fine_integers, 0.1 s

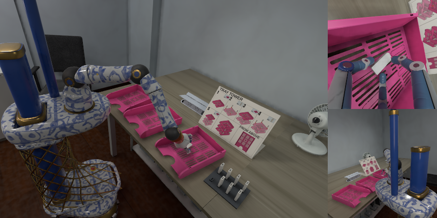R 594 -333 29, 61 21 -76, 63 -71 32, 46, tips 0 -30 146, 28 16 147, -26 17 147. Base. Camera 46 -962 822, 41 72 -56, 89 -44 10
59368,-33328,2892,26399,11792,10649,4585,0,-2973,14617,2762,1616,14713,-2629,1652,14668,0,0,0

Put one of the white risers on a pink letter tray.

59380,-33340,2369,26409,11781,10610,3826,0,-2665,14570,2094,1255,14512,-2167,1230,14518,-3,9,0
